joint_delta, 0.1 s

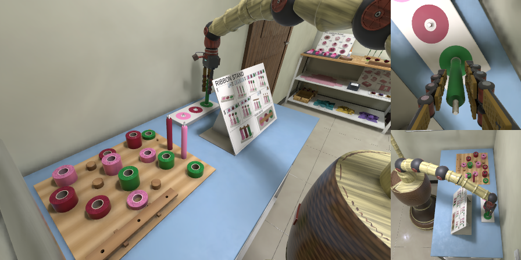R joints 30 65 10 36 0 69 97, 754 -421 894, 0 0 -100, 80 -60 0, 30. Torso joints 244. Base. Camera 288 416 1262, 44 -70 -55, -83 -56 5

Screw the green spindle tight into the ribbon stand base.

R500502497499499503185500 B500500500
